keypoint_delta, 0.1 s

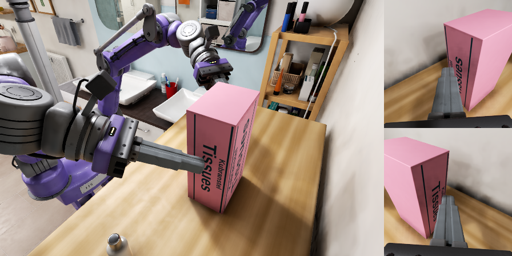R 5 239 222, 93 38 3, 3 0 -100, 0. L 96 239 374, 40 38 -84, -90 0 -43, 0. Camera 1626, 0 61 80, 100 0 0

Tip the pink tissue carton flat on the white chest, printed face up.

R511500508501498501501498501 L497499487501500500501500500
